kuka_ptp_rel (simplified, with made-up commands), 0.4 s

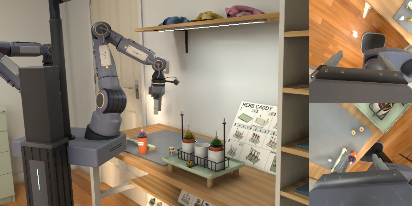R joints -60 42 -121 127 30 65 4, 246 -346 253, -2 7 -100, -97 -22 0, 74. L joints -34 -27 -18 127 -27 87 22, 221 270 338, 0 0 -100, 0 -100 0, 110. Torso joints 554. Base. Camera -1239 -980 564, 90 39 -17, 39 -92 -4

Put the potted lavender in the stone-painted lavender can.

R: PTP_REL {A1 -5.59, A2 10.36, A3 18.43, A4 8.60, A5 15.83, A6 -11.15, A7 8.58}
